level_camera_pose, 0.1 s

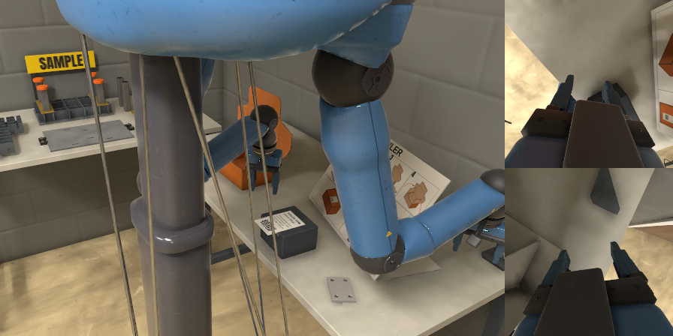R 563 644 876, 16 95 28, 87 1 -50, 79. L 50 617 1122, 4 99 15, 97 0 -26, 56. Base. Camera 725, 1 44 90, 100 -3 0
R641661469516595528587501450079 L512654530504599515597500474056 B500500500

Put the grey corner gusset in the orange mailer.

R653663478513594530592500460079
